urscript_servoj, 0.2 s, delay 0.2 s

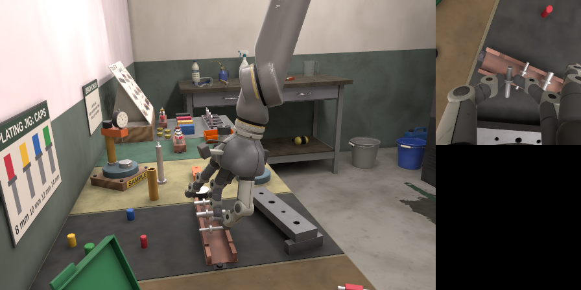R joints 23 53 20 110 102 -12 -46, 631 -42 74, 30 4 -95, 40 -91 9, 14, tips 0 -18 175, 30 107 171, 0 18 178, -30 107 171. Torso joints 948. Camera 687 592 425, -7 -95 -30, -100 9 -4
servoj([0.4052, 0.9274, 0.3509, 1.9210, 1.7853, -0.2064, -0.7950])
rq_move(232)
set_thumb([0.000, -0.018, 0.175])
set_index([0.030, 0.107, 0.171])
set_middle([0.000, 0.018, 0.178])
set_ring([-0.030, 0.107, 0.171])
set_torso([0.948])

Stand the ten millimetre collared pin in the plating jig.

servoj([0.5305, 0.9357, 0.4209, 1.9848, 1.2362, -0.1727, -0.4026])
rq_move(255)
set_thumb([0.000, 0.006, 0.164])
set_index([0.030, 0.108, 0.171])
set_middle([0.000, -0.020, 0.157])
set_ring([-0.030, 0.108, 0.171])
